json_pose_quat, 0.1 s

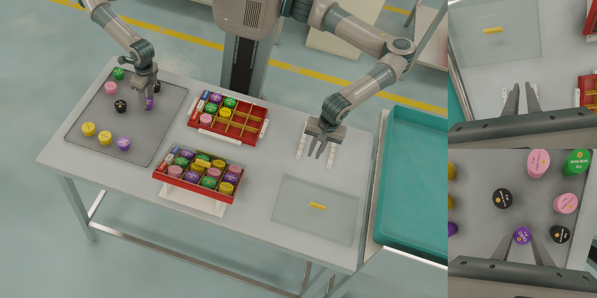R 557 -242 42, 0 0 -100, -100 5 0, 47. L 596 447 102, 0 0 -100, 2 -100 0, 17. Base. Camera 1521 318 1277, -57 -13 -81, -33 94 8
{"right": {"position": [0.557, -0.242, 0.042], "rotation": [0.001, 0.688, -0.725, 0.000], "gripper": 0.047}, "left": {"position": [0.596, 0.447, 0.102], "rotation": [0.001, 1.000, 0.012, 0.001], "gripper": 0.017}, "base": [0.000, 0.000, 0.000]}

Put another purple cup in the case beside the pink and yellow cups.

{"right": {"position": [0.557, -0.242, 0.046], "gripper": 0.044}, "left": {"position": [0.595, 0.447, 0.102]}}
